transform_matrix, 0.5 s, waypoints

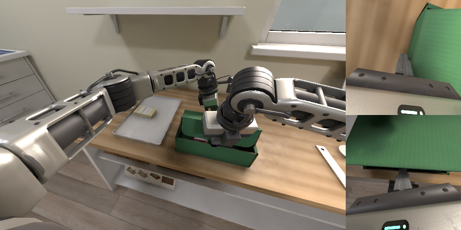R 408 2 100, 30 11 -95, 35 -94 0, 0. L 582 10 53, 5 -37 -93, -99 -13 0, 0. Base. Head 20 39. Camera 120 30 402, 73 27 -62, 35 -94 0
right matrix: 0.888 0.351 0.297 0.408 0.332 -0.936 0.115 0.002 0.319 -0.003 -0.948 0.100; gripper: 0.000
left matrix: 0.116 -0.992 0.048 0.582 -0.919 -0.126 -0.374 0.010 0.377 -0.001 -0.926 0.053; gripper: 0.000
base: 0.000 0.000 0.000
head: 0.357 0.673

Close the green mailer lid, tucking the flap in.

right matrix: 0.911 0.353 0.212 0.402 0.343 -0.936 0.083 0.001 0.228 -0.003 -0.974 0.083; gripper: 0.004
left matrix: 0.116 -0.992 0.046 0.581 -0.919 -0.125 -0.374 0.010 0.377 0.001 -0.926 0.052; gripper: 0.003
